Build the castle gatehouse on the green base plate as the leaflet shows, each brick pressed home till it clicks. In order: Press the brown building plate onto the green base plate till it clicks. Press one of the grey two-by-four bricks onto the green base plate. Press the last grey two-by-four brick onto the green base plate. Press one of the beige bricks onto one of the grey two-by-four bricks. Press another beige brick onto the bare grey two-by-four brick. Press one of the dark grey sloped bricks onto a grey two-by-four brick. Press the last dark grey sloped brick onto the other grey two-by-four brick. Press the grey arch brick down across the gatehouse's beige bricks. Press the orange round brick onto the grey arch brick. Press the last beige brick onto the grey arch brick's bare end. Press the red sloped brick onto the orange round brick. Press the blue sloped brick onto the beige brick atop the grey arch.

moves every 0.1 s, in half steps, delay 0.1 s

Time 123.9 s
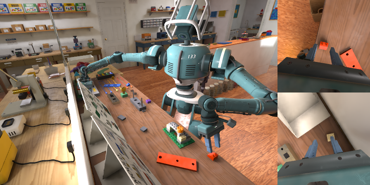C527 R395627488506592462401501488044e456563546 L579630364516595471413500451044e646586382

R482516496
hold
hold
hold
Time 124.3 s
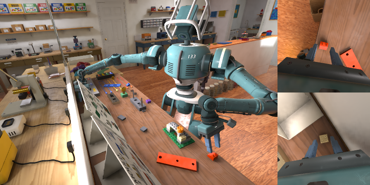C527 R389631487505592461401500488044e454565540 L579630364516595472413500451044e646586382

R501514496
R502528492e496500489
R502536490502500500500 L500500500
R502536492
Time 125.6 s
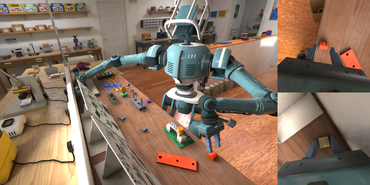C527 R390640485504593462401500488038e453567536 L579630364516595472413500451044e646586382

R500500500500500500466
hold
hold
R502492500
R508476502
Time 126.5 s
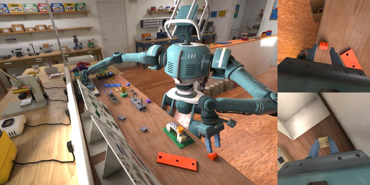C527 R399631487504593462401499488030e456563547 L579630364516595472413500451044e646586382

R608448504500494498500
R613452497500492498500
R614458487500492498500
R612466474500492498500e528502537
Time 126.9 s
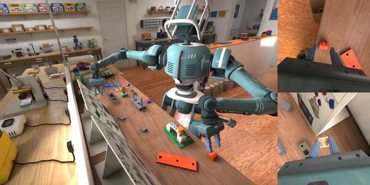C527 R423620488505593463401499484030e467559564 L579630364516595472413500451044e646586382

R613474462500492498500
R612480451500492498500
R609486445501492496500
R608488440498492498500
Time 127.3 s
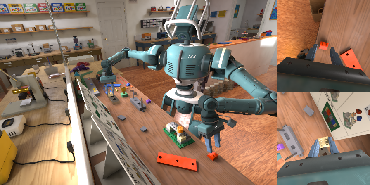C527 R447614479508593463402500479030e471559570 L579630364516595472413500451044e646586382

R604490438498494498500
R605492436500494498500
R603494433500492498500
R601498433498492500500
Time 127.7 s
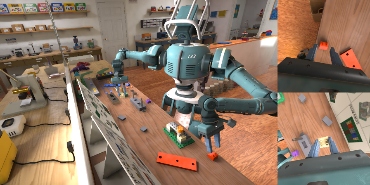C527 R473612464511593464404500473030e463559559 L579630364516595471413500451044e646586382

R600498430498492500500
R600500428498492498500e446504385
R599502426500494498500
R597502426500494500500
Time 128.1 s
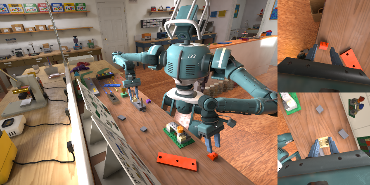C527 R492612451512593464405500468030e454561542 L579630364516594471413500451044e646586382

R599504426498494500500
R597504424498494498500
R595506423498494498500e513504351
R593508423498492500500
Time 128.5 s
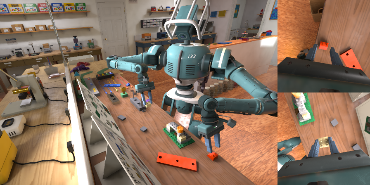C527 R513613434514592465407500464030e450563510 L579630364516594471413500451044e646586382

R592510420500492500500
R590514418500494498500
R580518420498496500500
R566520425498496500500
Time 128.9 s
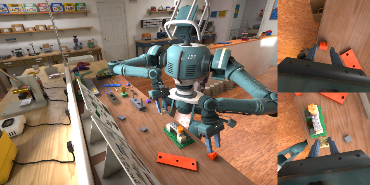C527 R533615417516593465409500459030e459564479 L579630364516594471413500451044e646587382

R546518441
R525518463
R508514481
R502508492
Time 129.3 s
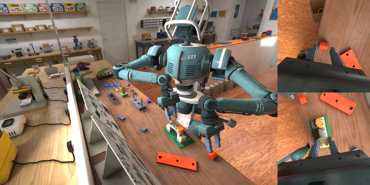C527 R542619406516592465409500458030e469568465 L579630364516595471413500451044e646587382

hold
hold
R498500500
hold
R500500500
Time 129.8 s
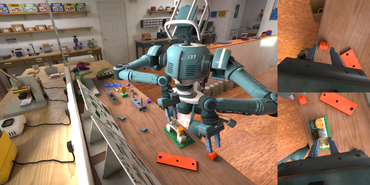C527 R542620405516592465409500458030e469568465 L579630364516595472413500451044e646587382

R502504500 L500502500
R504512501502498502500 L500506498
R504516501 L500510498
R502512500 L501514496500502500500
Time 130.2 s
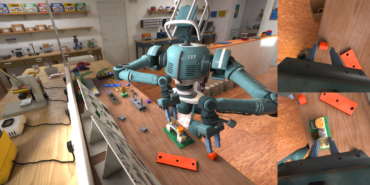C527 R542621405516592465410499457030e470569465 L579630364516595471413500451044e646587382

R500510500 L501518496
R498510500 L501522496
R500512498 L501522496e502498502
R500518498 L501520496
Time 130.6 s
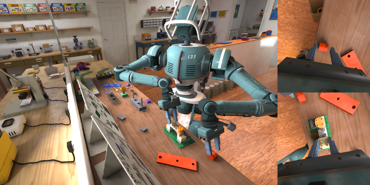C527 R543624405516593465410499457030e470570464 L579634363516595471412500452044e646588383

R500528498502500500500 L501518496
R500534498 L500516498
R500536498 L501512496
R500538498 L501510496
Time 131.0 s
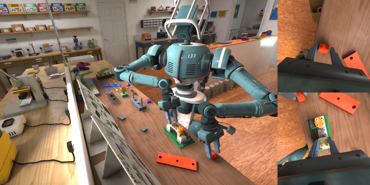C527 R543624405515592465410499457031e470570464 L580638363516594471412500452044e646588383

R500528498
R500512500 L499504496
R500504502
hold
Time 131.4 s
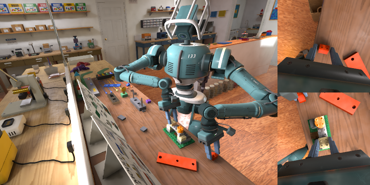C527 R543624405515592465410499457030e470570464 L580639362516595471412500452044e647588384

hold
R500502500
hold
R500502502502500500510 L500500500500502498460
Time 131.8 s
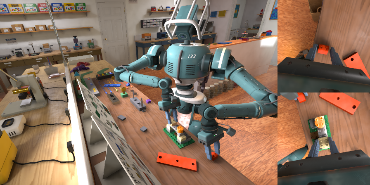C527 R543624405515593465410499457030e470570464 L580639362516595471412500452044e647588383

R500502502502500500506 L500500500500502498460
R500502500 L500500500500500500460
hold
hold
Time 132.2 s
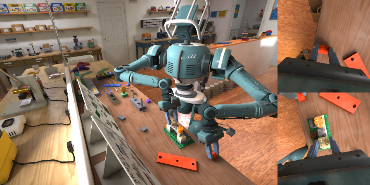C527 R543625405515593466410499457036e470570464 L580639362516594471412500452031e646588383

hold
R500490500 L500492500
R500474498498500500500 L498476502500502500500
R483468502 L492462506500514500500
R455474510500502500500e470478532 L487456513500534500500
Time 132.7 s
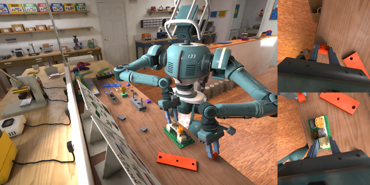C527 R543622405515593466410499457036e470569464 L579637362516594471412500453031e646588383

R424484520502504500507e455478555 L480460516500548500500
R403490529502506500500 L479468520502556500500
R393494537504508501500 L479474520502560502500
R391496545505512503500 L480476518502562502500
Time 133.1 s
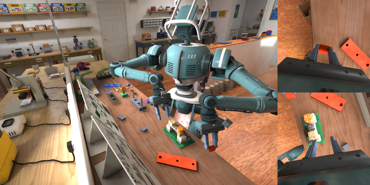C527 R528618409514593466409499460043e461565476 L576628366506594468401501484031e648584382

R393498554505512503500 L480480518502560502500
R396498559505512503500 L480482518500560502500
R401500566508514502500 L480482518500560500500
R406502571508516502500e483486603 L480484518502560500500
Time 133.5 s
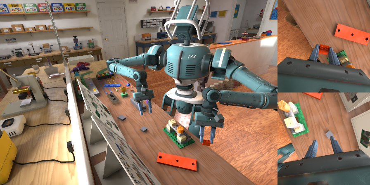C527 R504617420510594468405499468043e452564497 L571624370491595469405500530031e652581383

R409502576508516502500 L480486518502560502500e516480502
R412500581508516502500 L481486518502560502500e512482503
R419502586510518502500 L481486518502562502500e512486503
R426506590512520503500 L481490518502560500500
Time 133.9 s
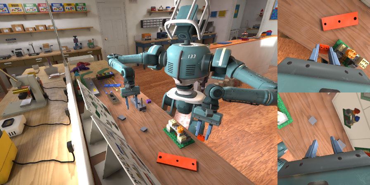C527 R482617439505596473402500481043e450561526 L567620375477595478432500573031e655577383

R427504594510522502500 L480488516500560502500
R435506598510522502500 L480488518500560502500
R438506603512522501500 L481488518500562502500
R444506604512524501500 L480488518502562502500
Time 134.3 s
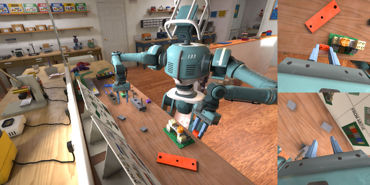C527 R468618457500598479400499495043e455561543 L563618378470595489466500594031e654576383

R449506605512526501500 L480490518502560500500
R456508611515526499500 L480492518500560500500
R463508610515526497500 L479492520500560502500
R467508611513528497500 L479492520500562502500
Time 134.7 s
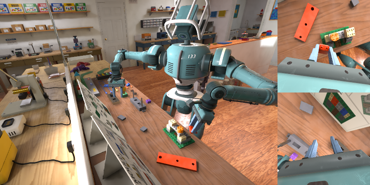C527 R457619481498599488401499514043e465560562 L559616382469595504511500599031e650577381

R470506612513530497500e561498565 L480492518500560502500
R475506617515530495500 L479494520502560502500
R482506615513530495500 L479496520502560500500
R489506619513532495500 L477496521500562500500
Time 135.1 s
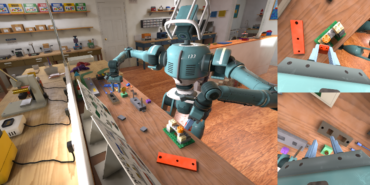C527 R451621505499600498406500535043e479559576 L554614386473595518554500584031e643578379

R496504618514532493500e561490537 L477498521500558502500
R502502619514532491500e562492535 L479502522500554502500e455496492
R508502617512532491500e563490531 L481504518500540502500
R514502618512532491500e558486523 L487508513500524500500
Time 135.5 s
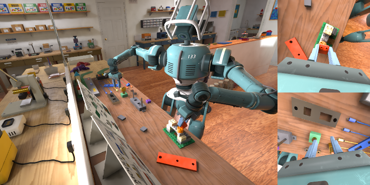C527 R449622535507599509420501560043e497555587 L548614391484595528587500549031e630577376

R521504616512532491500e561484522 L492512506500510500500
R530506613512532491500e560484518 L497508503500504500500
R538510611511532488500e556488515
R544514606509532488500e547488509 L500500500
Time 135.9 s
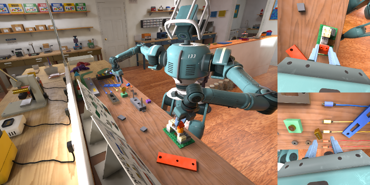C527 R454623557516598514435500576043e507553590 L547615393487595529591499542031e628578376

R542522594509530488500e539490507
R540526577507526489500e530496505
R531528552504518493500e520504504
R520530529503510497500
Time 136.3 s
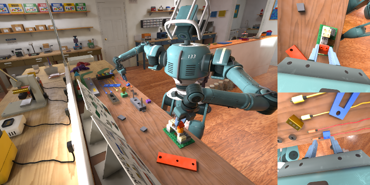C527 R463628577528595514453501588043e516551592 L547615393487595529591499542031e628578376

R509522512502504498500
R501510504 L500502500
hold
hold
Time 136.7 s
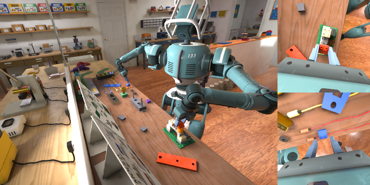C527 R466632582531594514457500590043e517552592 L547616393487595529591499542031e629578376

hold
R500502498 L503504497497502503500
R502508498 L503508495494502507500
R504512501 L503510497495500505500
R504516501e495488497 L502508498
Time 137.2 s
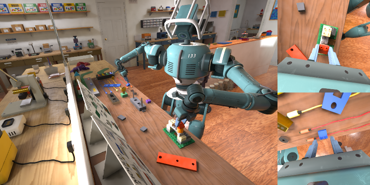C527 R466633581531594514457500590043e517552592 L547616392485595528591502541031e630578377

R504518501e491482496 L500510500
R506518501e496490499 L500510500
R506518501e494490499 L500516502
R504520501e492492498 L500524502
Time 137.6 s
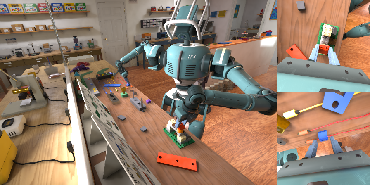C527 R467636582531594514457500590043e515550592 L547618392484595527591504542031e631579377

R500516500e490492498 L500532502
R500512500e489486495 L499538504
R500508498
R499504496
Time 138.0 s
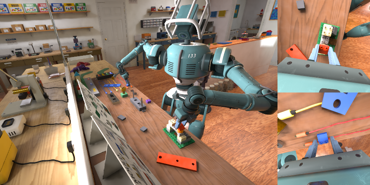C527 R468640582531594514457500590043e513548591 L547619392484595526591504542031e631580377

L500522502
R498500498 L502508500
L502504500
hold
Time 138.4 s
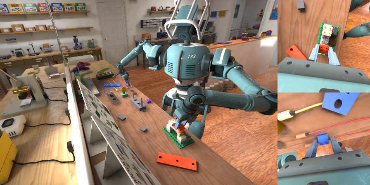C527 R468641582531594514457500590043e512548591 L547619392484595526591504542031e631580377

L500504500
hold
R500500500500500500460 L500504500500500500510
R500500500500500500460 L500504500500500500506
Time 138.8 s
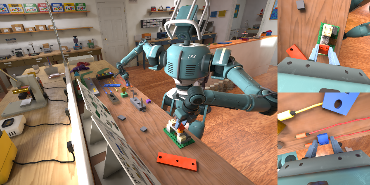C527 R468641582531594514457500590043e512548591 L547619392484595526591504542031e631580377

R500500500500500502460
R500500500500500502467
R500500500500500500500
hold
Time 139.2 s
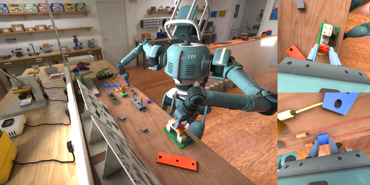C527 R468641582530594514457500590031e513548591 L548619392484595526591504542037e631580377

R500498500 L500498500
R500480500500496500500 L500482500
R497462495500490500500 L499466496500502500500
R487452485500470500500 L497462477
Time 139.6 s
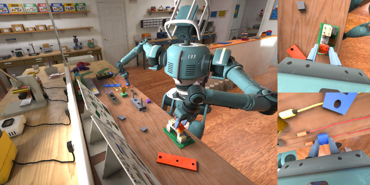C527 R468638582530594515455500589030e513547591 L548617392484595526591504541037e631580377

R475448474502448500500e493480494 L496464454500500500508
R466456461502438498500e483486494 L494480435
R459466454500434498500e469490491 L495498431
R455474447500432500500e465494490 L494508445
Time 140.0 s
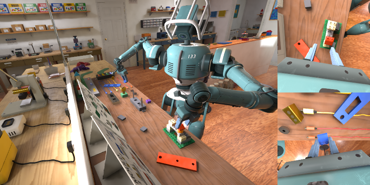C527 R462628575522594525425500566030e512542590 L547611381484595526591503541045e629576376

R454478442500432500500e463498490 L497512467500500502500
R457484437500432500500e461504489 L499510485
R458488431500434500500e459506489
R458490425502434500500e454506485
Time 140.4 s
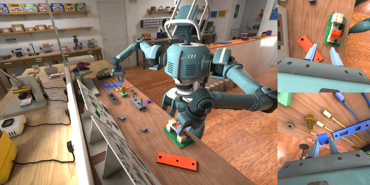C527 R452623562506594533402500519030e504542588 L546613375484595527591504541045e628576376

R459492419502432500500e451508483
R462496415500432500500e451512481
R465498410498432500500e452512479
R470500405500434500500e448518476
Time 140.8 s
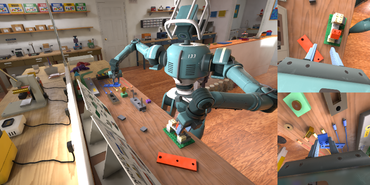C527 R443621544489594532405500468030e493544584 L546613375484595526591504541045e628576376

R476498400500432500500e447520472
R481496395500432500500e447522470
R487494393500432500500
R492492390500432500500
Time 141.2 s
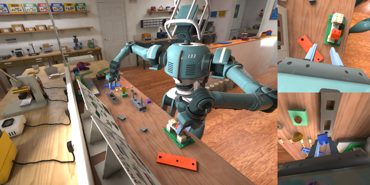C527 R438621522475594523434500425030e482548577 L546613375484595526591504541045e628576376

R499492387500434500500
R507492381500432500500
R513490378500432500500
R524488378498432500500
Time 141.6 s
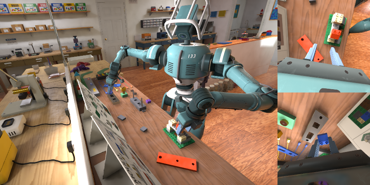C527 R439619496467594508479501402030e470554567 L546613375484595526591504541045e628576376

R530486376498432500500
R540486376500434500500
R548488378500434500500
R558488380500434500500
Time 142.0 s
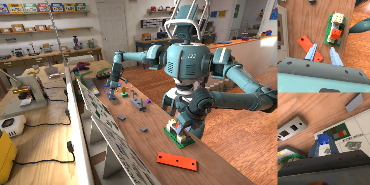C527 R448615466468594488537501407030e457563547 L546613375484595526591504541045e628576376

R567488386498438500500e469524409
R574490390498438500500
R581490395500440500500
R590492401500442500500
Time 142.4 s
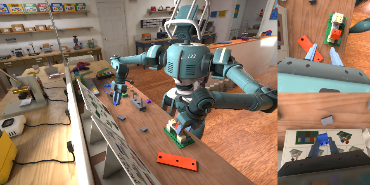C527 R462613444476594476571501430030e452568532 L546613375484595526591504541045e628576376

R595494405500442498500
R602496412500444498500
R608498420498446500500
R612500429498448500500
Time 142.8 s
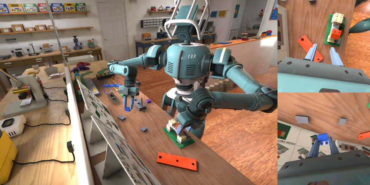C527 R487612422489594468596501471030e452573503 L546613375484595526591504541045e628576376

R617500436498450500500
R622500444500452498500
R626502451500452498500
R626504459498454500500
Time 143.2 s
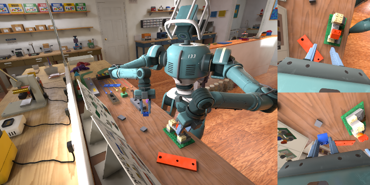C527 R510612411501594467600501504030e457574486 L546613375484595526591504541045e628576376

R626506469498456500500
R616506479500460500500
R597508487500468498500
R565512494500480498500
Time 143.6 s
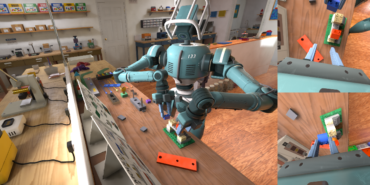C527 R536613405511594469594501535030e468575468 L546613375484595526591504541045e628576376

R535514500500488498500
R516510500
R506506499498498500500
hold
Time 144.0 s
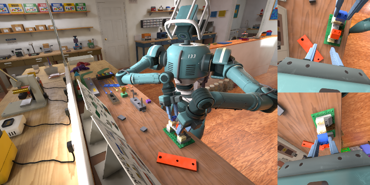C527 R543616405514594470591500543030e473576463 L546613375484595526591504541045e628576376

R500500500
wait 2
R498504502
R495510505500500502500
R495510503
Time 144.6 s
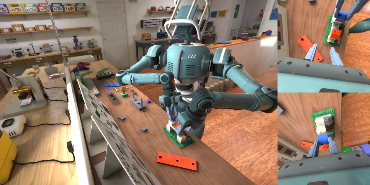C527 R543616405514594469590500543030e473577463 L546613375484595526591504541045e628576376

R498508502
R498510500
R500512500
R500516498
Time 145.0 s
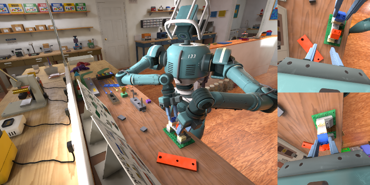C527 R543618405513594469590501543030e473578464 L546613375484595526591504541045e628576376

R500522498
R500530498
R500534498
R501536496
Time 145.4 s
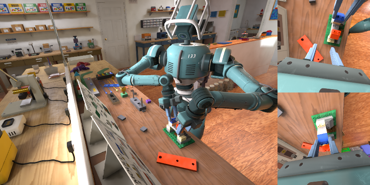C527 R543619405514594469590501543030e473578464 L546612375484595526591504541045e628576376

R500534498
R500520500
R500506500
R500502500
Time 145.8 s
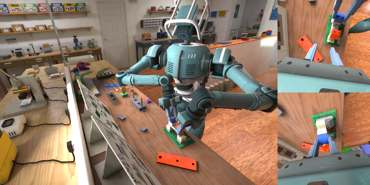C527 R543620405514594468590501543030e473578464 L546613375484595526591504541045e628576376

hold
hold
hold
L512486492500500500505
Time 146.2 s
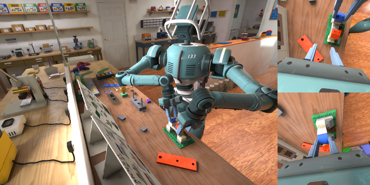C527 R543620405514594469590501543030e473578464 L546613375484595526591504541045e628576376

L527472481500500500510
L542454470
L549448466500500500506
L544462471
